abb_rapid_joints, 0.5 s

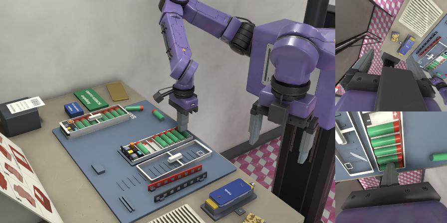R joints 130 47 46 124 84 78 44, 411 -180 845, 0 0 -100, -4 -100 0, 0. L joints 145 38 47 85 -14 -112 84, 522 256 1067, 0 0 -100, 27 -96 0, 94. Torso joints 647. Base. Camera 1071 599 1505, -52 -68 -51, -79 61 0
T_ROB_R: MoveAbsJ [129.6,47.1,46.1,124.1,84.0,77.9,43.7], vmax, fine, tool0;
T_ROB_R: g_MoveTo 0.0;
T_ROB_L: MoveAbsJ [144.8,38.4,46.8,85.2,-13.5,-112.0,83.5], vmax, fine, tool0;
T_ROB_L: g_MoveTo 94.0;
Set_torso [647.0];
Set_base [0.0,0.0,0.0];

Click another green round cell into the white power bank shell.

T_ROB_R: MoveAbsJ [126.7,46.2,45.3,123.2,82.5,75.3,45.1], vmax, fine, tool0;
T_ROB_L: MoveAbsJ [144.1,37.9,46.9,84.3,-13.4,-112.1,83.2], vmax, fine, tool0;
